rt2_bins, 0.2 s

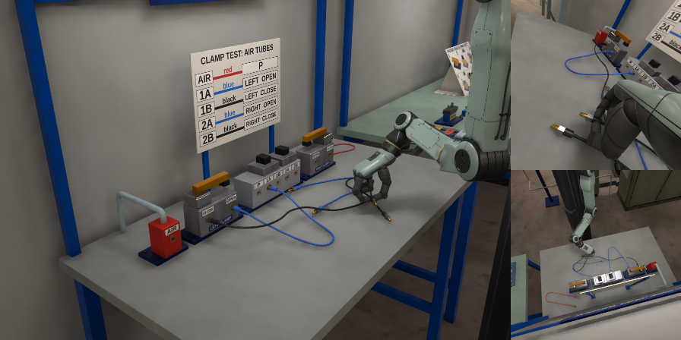R 279 -232 33, -3 14 -99, 99 17 -1, 0, tips 21 41 128, 25 67 130, 8 52 80, -13 49 71. Base. Camera 509 1103 689, 9 -92 -38, -100 -8 -2

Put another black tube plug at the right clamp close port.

0 122 113 134 128 130 100 255 128 128 128 128 128 128 128 129 127 128 129 126 128 128 128
